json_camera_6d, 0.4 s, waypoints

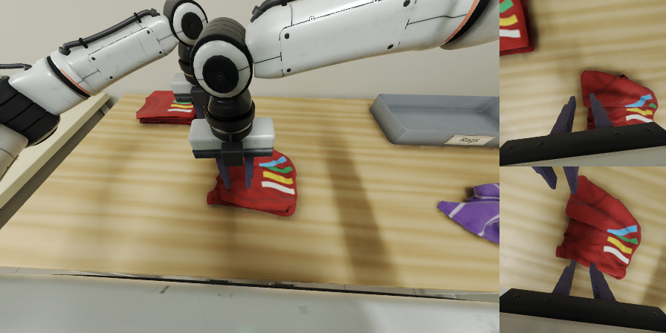R -27 36 394, 0 58 81, 100 -3 2, 35. L -99 -97 500, 4 59 81, 100 1 -6, 35. Base. Head 3 53. Camera 435, 0 -61 -80
{"right": {"position": [-0.027, 0.036, 0.394], "rotation": [-0.039, -0.812, 0.582, 0.999, -0.032, 0.021], "gripper": 0.035}, "left": {"position": [-0.099, -0.097, 0.500], "rotation": [0.040, -0.808, 0.588, 0.998, 0.010, -0.055], "gripper": 0.035}, "base": [0.000, 0.000, 0.000], "head": [0.052, 0.921]}

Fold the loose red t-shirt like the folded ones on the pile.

{"right": {"position": [-0.078, 0.042, 0.418], "rotation": [0.035, -0.812, 0.583, 0.999, 0.029, -0.020], "gripper": 0.035}, "left": {"position": [-0.096, -0.095, 0.509], "rotation": [0.049, -0.794, 0.606, 0.998, 0.011, -0.067], "gripper": 0.035}, "base": [0.000, 0.000, 0.000], "head": [0.053, 0.919]}
